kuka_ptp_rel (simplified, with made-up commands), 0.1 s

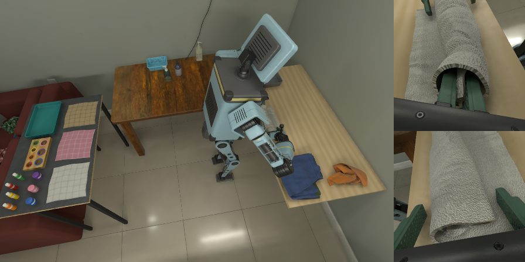R joints 52 49 -86 105 -72 26 -72, 323 -71 823, 1 84 -55, 100 0 1, 97. L joints 94 45 -143 105 31 24 173, 326 132 837, 0 -86 -52, -88 25 -40, 9. Torso joints 505. Base. Camera -348 -890 2207, 5 55 -83, 99 -15 -4

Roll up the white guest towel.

R: PTP_REL {A1 -0.02, A2 -0.01, A3 0.03, A4 -0.03, A5 0.03, A6 0.01, A7 -0.07}
R: GRIP(84.2)
L: GRIP(5.1)
